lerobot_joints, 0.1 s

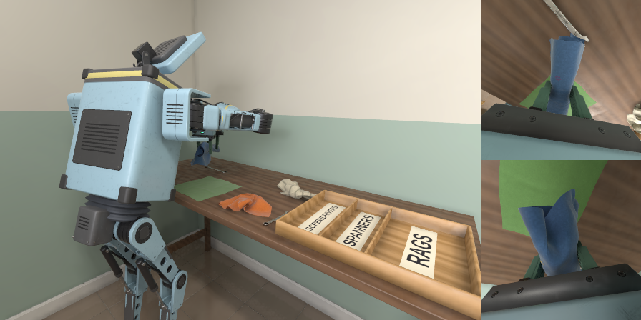R joints 102 36 -81 131 83 -96 82, 354 -109 1011, 12 3 -99, -21 98 1, 51. L joints 114 -4 -98 64 106 -87 -101, 490 -80 1010, -13 -3 -99, 21 -98 0, 35. Torso joints 467. Base. Camera -687 -756 1246, 90 38 -22, 40 -92 2
{"right_j1.pos": 102.1, "right_j2.pos": 35.7, "right_j3.pos": -81.0, "right_j4.pos": 131.4, "right_j5.pos": 82.6, "right_j6.pos": -96.0, "right_j7.pos": 82.3, "right_grip.pos": 46, "left_j1.pos": 114.5, "left_j2.pos": -4.3, "left_j3.pos": -97.6, "left_j4.pos": 63.6, "left_j5.pos": 106.2, "left_j6.pos": -86.9, "left_j7.pos": -101.2, "left_grip.pos": 32, "t1.pos": 467.1, "forward.pos": 0.0, "left.pos": 0.0, "turn_left.pos": 0.0}

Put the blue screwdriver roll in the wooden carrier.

{"right_j1.pos": 102.2, "right_j2.pos": 35.5, "right_j3.pos": -81.1, "right_j4.pos": 131.4, "right_j5.pos": 82.7, "right_j6.pos": -96.3, "right_j7.pos": 82.2, "right_grip.pos": 42, "left_j1.pos": 114.6, "left_j2.pos": -4.5, "left_j3.pos": -97.7, "left_j4.pos": 63.3, "left_j5.pos": 106.1, "left_j6.pos": -87.3, "left_j7.pos": -101.9, "left_grip.pos": 27, "t1.pos": 467.2, "forward.pos": 0.1, "left.pos": -0.1, "turn_left.pos": 0.0}
